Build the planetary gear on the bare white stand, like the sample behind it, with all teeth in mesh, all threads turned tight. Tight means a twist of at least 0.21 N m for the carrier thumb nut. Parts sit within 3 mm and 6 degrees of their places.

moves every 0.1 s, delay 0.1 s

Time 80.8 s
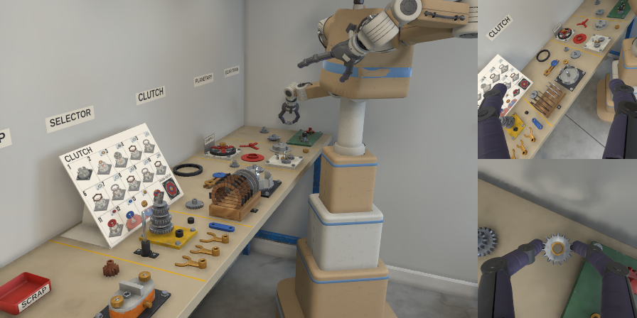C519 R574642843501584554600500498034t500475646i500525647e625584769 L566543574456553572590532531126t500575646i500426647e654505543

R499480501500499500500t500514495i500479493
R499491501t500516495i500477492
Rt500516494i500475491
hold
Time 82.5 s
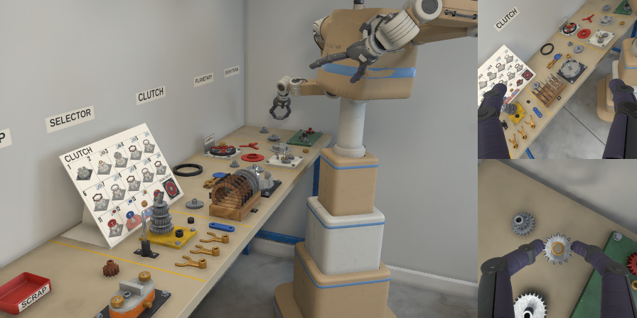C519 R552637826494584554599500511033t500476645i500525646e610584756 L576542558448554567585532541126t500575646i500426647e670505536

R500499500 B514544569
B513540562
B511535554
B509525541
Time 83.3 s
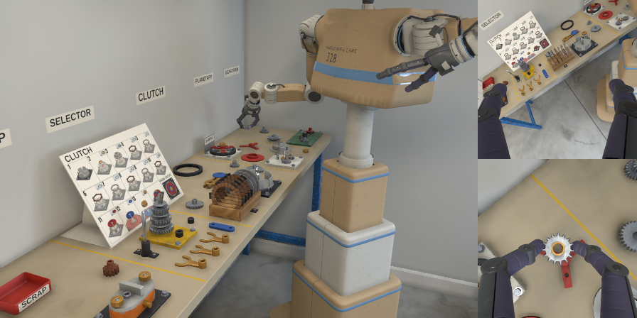C519 R513637781481584551594500535033t500476645i500525646e588584730 L603543527433553552573532561126t500575646i500426647e697505530

hold
hold
hold
hold
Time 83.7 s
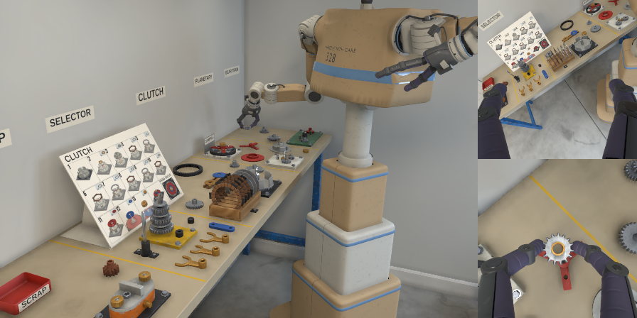C519 R514637781481584551594500535033t500476645i500525646e589584731 L603543527433553552573532561126t500575646i500426647e697505530

hold
R503500496500499500500
R506500490500497500500
R512500479500494500500
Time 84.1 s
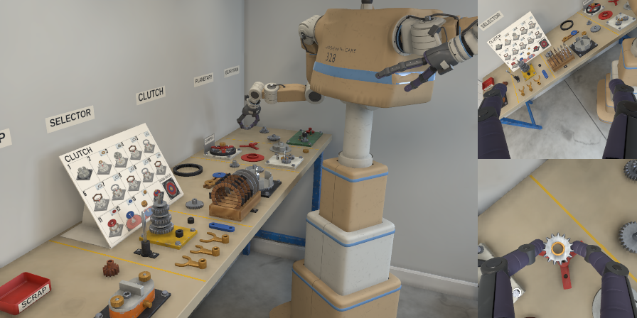C519 R515637780480584551593500536033t500476645i500525646e591584730 L603543527433553552573532561126t500575646i500426647e697505530

R518500470500492500500
R523500461500489500500
R525500455500488500500e537477517
R526501451500487500500e527468534
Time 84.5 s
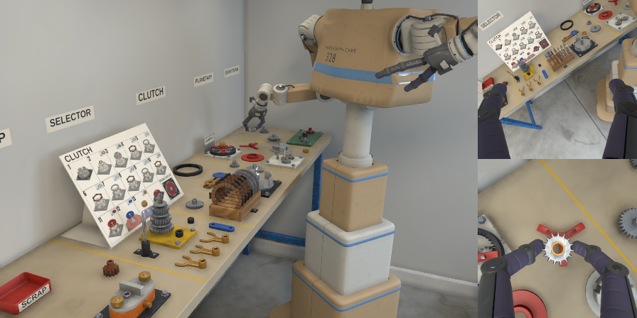C519 R522637765474584548587500548033t500476645i500525646e605578733 L603543527433553552573532561126t500575646i500426647e697505530

R528503448499486500500e509470539
R530503448499486500500e499486522
R531503449499487499500e506503492
R530502451500487499500e525509463
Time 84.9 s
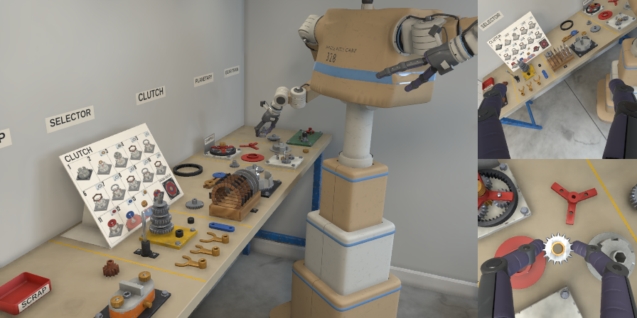C519 R534638743464584541576501565033t500476645i500525646e609571741 L603543527433553552573532561126t500575646i500426647e697505530

R528503450501487499500e539506450
R524504456501488500500e533499459
R518506466500491500500e520495478
R511509480499494500500e510496492
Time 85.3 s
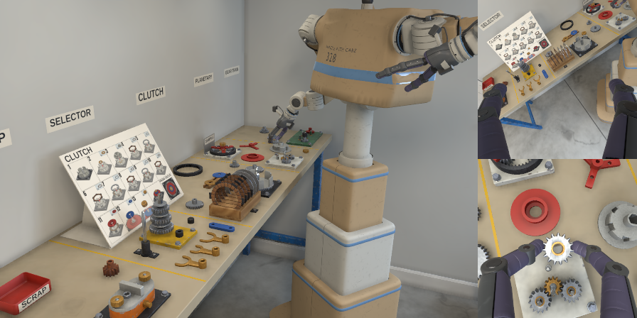C519 R545640723458584535563500578033t500476645i500525646e622571725 L604543527433553552573532561126t500575646i500426647e697505530

R505510491e503498499
R501506498
hold
R500499500500499500500
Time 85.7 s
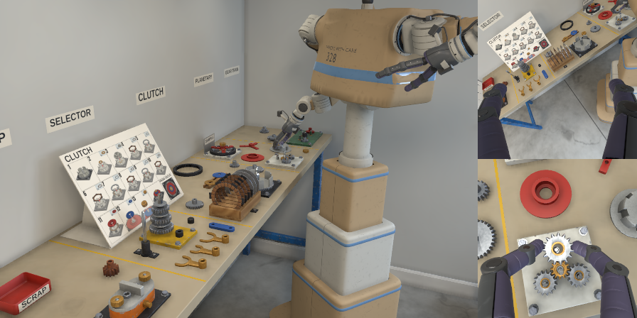C519 R548643719456584533560500580033t500476645i500525646e622571725 L603542527433553552573532561126t500575646i500426647e697505530

hold
hold
hold
hold
R498500501
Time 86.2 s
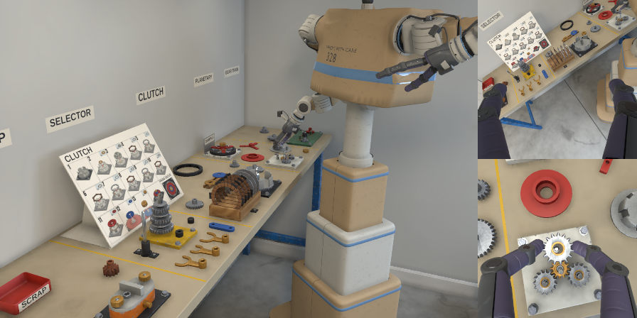C519 R548643719456584532560500580033t500476645i500525646e622571725 L603543527433553552573532561126t500575646i500426647e697505530

R498499501
hold
hold
hold
R499501501
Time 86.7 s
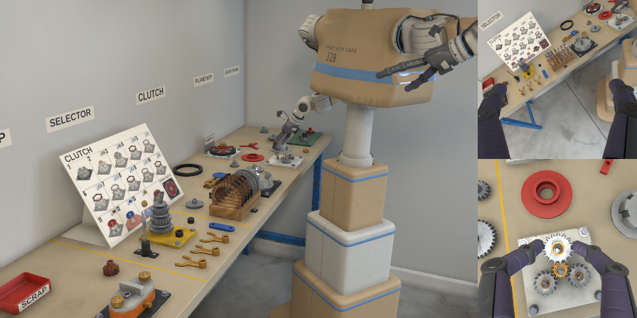C519 R548643719456584532560500580033t500476645i500525646e622571725 L603543527433553552573532561126t500575646i500426647e697505530

R499502501500501500500
R500503500
R500505500500501499500
R500505501
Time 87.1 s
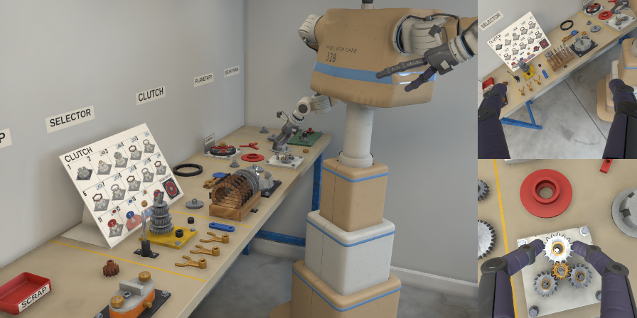C519 R548645719457584533561500580033t500476645i500525646e622572724 L603543527433553552573532561126t500575646i500426647e697505530

R500505501
R500505501t500515495i500475490
R499505501
R499505501
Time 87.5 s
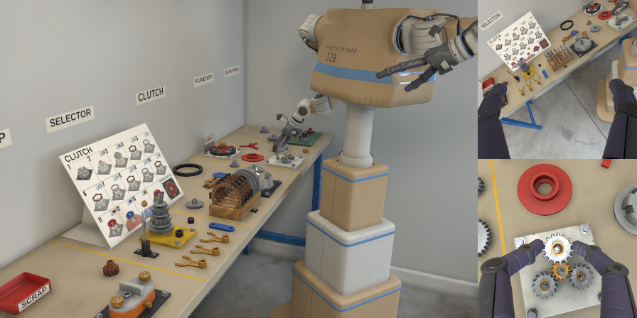C519 R548647719457584533561500579033t500475645i500525646e621572724 L603543527433553552573532561126t500575646i500426647e697505530

R499505501
R499505501
R500505501
R500505500
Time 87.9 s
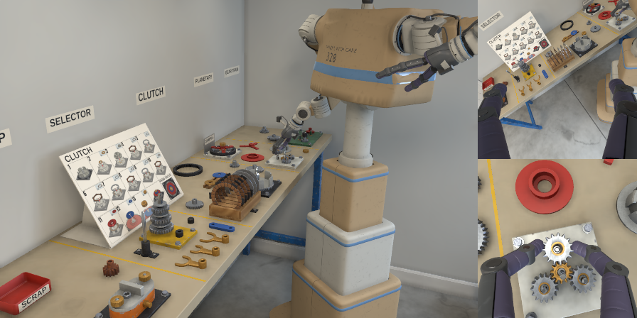C519 R548650719457584533561500579033t500475646i500525646e620572725 L603543527433553552573532561126t500575646i500426647e697505530

R499504500
R499505501
R500505501
R500505501
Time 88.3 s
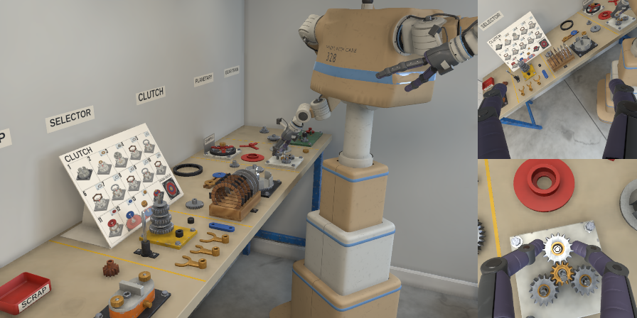C519 R547652719457584533561500579033t500475646i500525646e619573725 L603543527433553552573532561126t500575646i500426647e697505530

R500505501
R500505501
R500505500
R499505501
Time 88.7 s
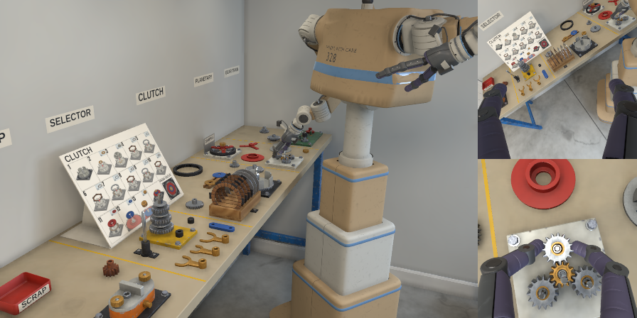C519 R548654719457584533561500579033t500475646i500525646e619573725 L603543527433553552573532561126t500575646i500426647e697505530

R499504501
R499503501
R500503501
R500502501
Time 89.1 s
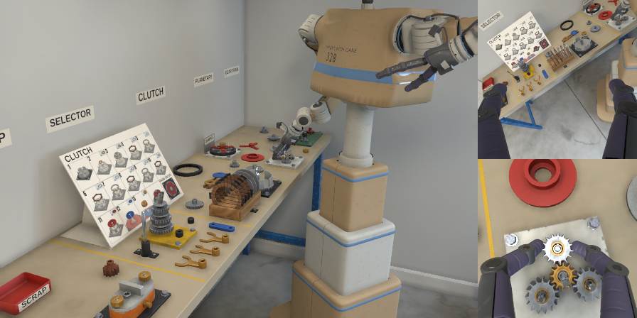C519 R548656719457584533561500579033t500475646i500525646e618574725 L603543527433553552573532561126t500575646i500426647e697505530

R499502500
R499502500
R500499501
hold
R499500501
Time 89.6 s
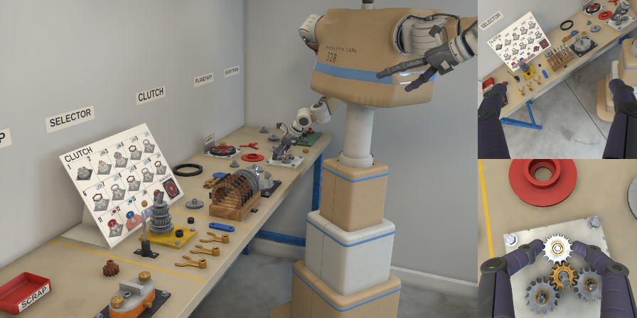C519 R548656719457584533561500579033t500475646i500525646e618574725 L603543527433553552573532561126t500575646i500426647e697505530

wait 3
Rt500512497i500481494
Rt500504499i500493498
Rt500499500i500501500
Rt500497500i500503500
Rt500496500i500504500
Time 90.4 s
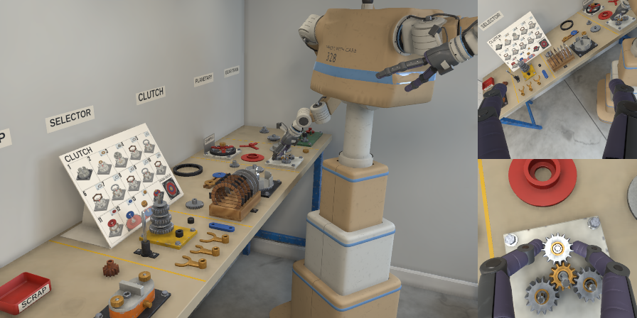C519 R548656719457584533561500579039t500472646i500528646e618574725 L603543527433553552573532561126t500575646i500426647e697505530

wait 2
Rt500498500i500501500
R499499501
R499494501
R499488501
R496478499500499500500i500501500
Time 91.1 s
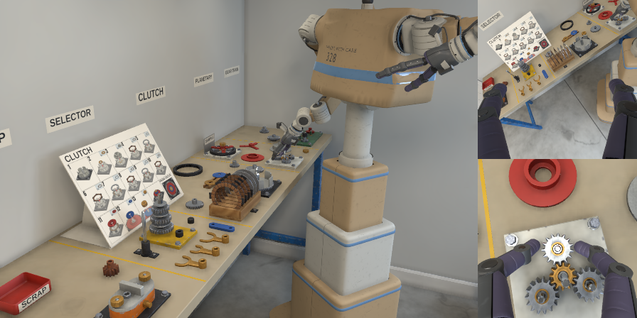C519 R547655719457584533561500580043t500470646i500529646e619573725 L603543527433553552573532561126t500575646i500426647e697505530

R490469497500498500500t500494500i500507500
R476469493500494500500t500482500i500519500
R461475489500491500500t500472500i500529500
R449483486499488499500t500464500i500537500e467523492
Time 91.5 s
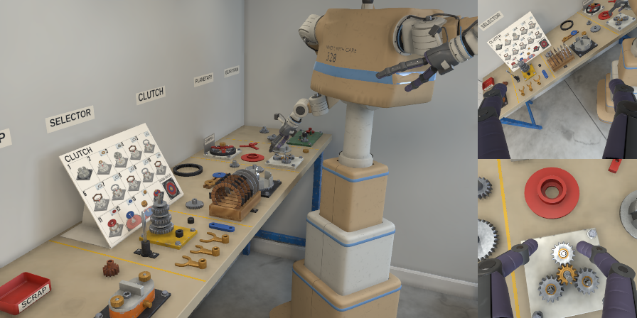C519 R540643716455584530555500583064t500459646i500539647e617576722 L604543527433553552573532561126t500575646i500426647e697505530

R447490484499487499500t500473501i500530500e460523496
R446494484500487499500t500485500i500518499e457521498
R446497484500487500500t500493499e457516501
R446498483499487500500t500496499
